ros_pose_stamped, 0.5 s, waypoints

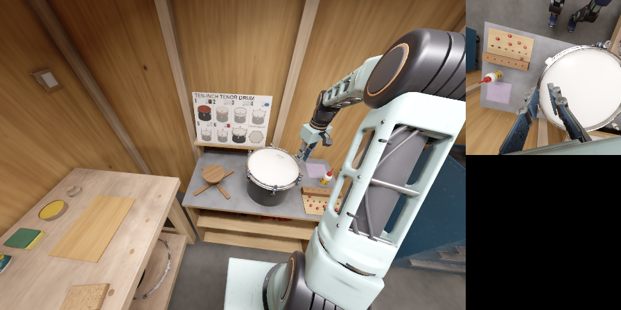R 531 -128 282, 0 0 -100, -47 88 0, 23. Base. Camera 1 143 809, 70 7 -71, 11 -99 0
pose: {position: {x: 0.5310, y: -0.1279, z: 0.2819}, orientation: {x: 0.242, y: -0.970, z: -0.001, w: 0.000}}
gripper: {position: 0.0229}
base: {forward: 0.0000, left: 0.0000, turn_left: 0.000}

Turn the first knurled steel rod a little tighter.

pose: {position: {x: 0.4996, y: -0.1276, z: 0.2798}, orientation: {x: 0.721, y: -0.693, z: 0.000, w: 0.001}}
